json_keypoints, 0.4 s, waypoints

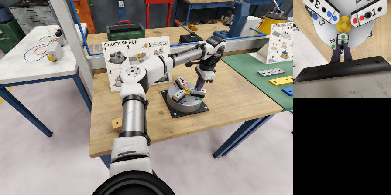R 682 -412 125, 1 0 -100, 98 -19 1, 12. Base. Head -14 46. Camera 248 -19 578, 68 -17 -72, -24 -97 0
{"arm": {"points": [681.1, -411.4, 245.2, 666.6, -408.7, 125.0, 697.6, -414.6, 125.3]}, "base": [0.0, 0.0, 0.000], "head": [-0.243, 0.802]}

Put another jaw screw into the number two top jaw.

{"arm": {"points": [681.2, -411.8, 242.2, 675.2, -405.1, 122.1, 688.5, -420.0, 122.2]}, "base": [0.0, 0.2, 0.000]}
